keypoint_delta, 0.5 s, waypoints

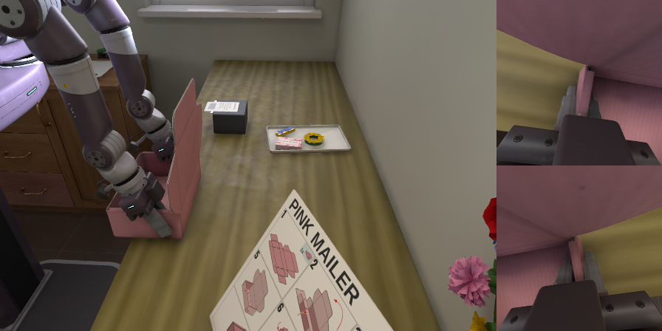R -190 568 580, 42 90 -4, -7 -2 -100, 18. L -180 580 818, 42 91 -2, -6 0 -100, 13. Base. Camera 1383, 0 57 82, 100 1 0

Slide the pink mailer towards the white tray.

R501503500498500491499500508 L500508501502500512501499494 B500500500
